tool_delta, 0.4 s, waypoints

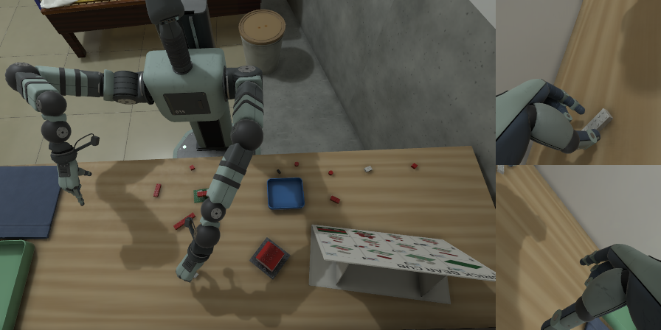R -543 875 338, 0 100 -5, 2 -5 -100, 61, tips 13 -11 103, 13 89 104, 5 37 62, -9 33 55. L -225 1005 109, -3 100 -3, 65 5 76, 16, tips 13 -20 105, 13 -60 105, 5 -36 63, -8 -34 56. Base. Camera 1037, -4 91 42, 100 4 0

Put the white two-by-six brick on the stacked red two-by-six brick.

R500500500500500500501t500500500i501500500m500500500r500500500 L499498520500500500499t500500500i500500500m500500500r500500499 B500500500
